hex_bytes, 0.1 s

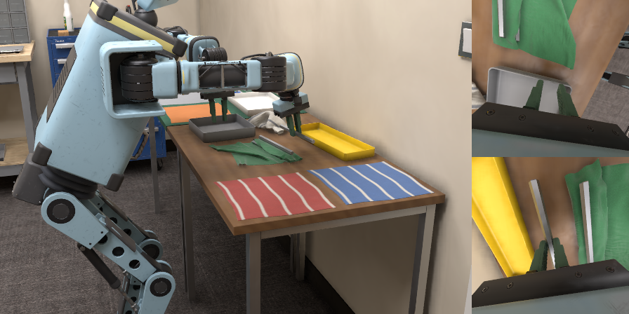R 193 539 1754, 19 98 9, -87 21 -44, 14. L -65 515 1841, 6 99 -13, -92 1 -38, 29. Base. Camera 1381, 0 34 94, 100 1 0

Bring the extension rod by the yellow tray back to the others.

7EF8887DA8477FB7E6EEF800800800800800800BD3800800800
